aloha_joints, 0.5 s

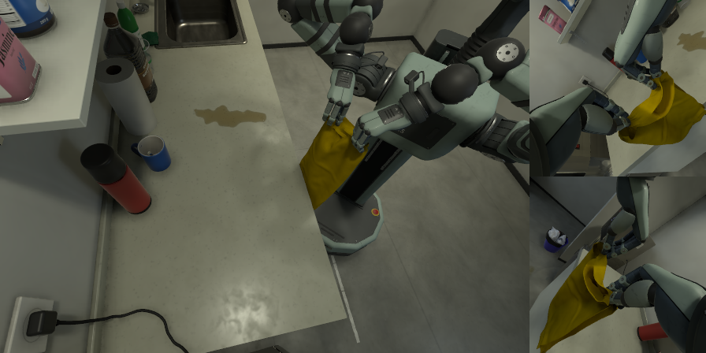R joints 164 66 84 140 79 -25 -26, 342 -204 274, 19 7 -98, 92 33 20, 0, tips 12 34 106, 23 41 105, 2 45 107, -10 38 102. L joints 139 7 98 98 68 -13 -27, 380 -129 288, 8 -8 -99, -71 69 -12, 0, tips 14 -33 105, 18 -43 106, 3 -38 105, -11 -38 102. Torso joints 696. Camera 822 -136 755, -44 -22 -87, -55 83 7
[2.419, 0.120, 1.711, 1.704, 1.186, -0.228, -0.470, 0.00, 0.014, -0.033, 0.105, 0.018, -0.043, 0.106, 0.003, -0.038, 0.105, -0.011, -0.038, 0.102, 2.870, 1.159, 1.464, 2.438, 1.378, -0.442, -0.446, 0.00, 0.012, 0.034, 0.106, 0.023, 0.041, 0.105, 0.002, 0.045, 0.107, -0.010, 0.038, 0.102, 0.696]

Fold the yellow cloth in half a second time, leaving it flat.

[2.416, 0.118, 1.707, 1.697, 1.183, -0.227, -0.477, 0.00, 0.015, -0.052, 0.097, 0.016, -0.032, 0.101, 0.004, -0.033, 0.102, -0.011, -0.038, 0.102, 2.867, 1.157, 1.460, 2.436, 1.375, -0.436, -0.448, 0.00, 0.015, 0.056, 0.097, 0.017, 0.031, 0.101, 0.004, 0.037, 0.103, -0.010, 0.038, 0.102, 0.696]
